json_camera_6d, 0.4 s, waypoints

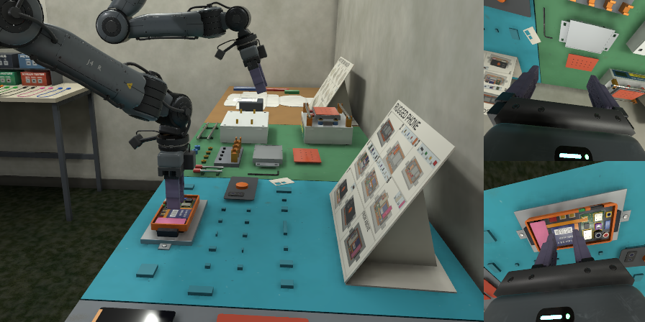R -149 88 1001, 0 95 31, 8 -31 95, 32. L 60 -228 1348, 34 90 27, 7 -31 95, 94. Base. Camera 458, 1 -95 -31
{"right": {"position": [-0.149, 0.088, 1.001], "rotation": [-0.997, -0.028, 0.071, 0.076, -0.313, 0.947], "gripper": 0.032}, "left": {"position": [0.060, -0.228, 1.348], "rotation": [-0.938, 0.300, 0.171, 0.074, -0.309, 0.948], "gripper": 0.094}, "base": [0.000, 0.000, 0.000]}

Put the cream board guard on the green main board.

{"right": {"position": [-0.149, 0.088, 1.003], "rotation": [-0.997, -0.028, 0.071, 0.076, -0.313, 0.947], "gripper": 0.032}, "left": {"position": [0.060, -0.229, 1.350], "rotation": [-0.939, 0.299, 0.171, 0.075, -0.309, 0.948], "gripper": 0.094}, "base": [0.005, 0.065, -0.003]}
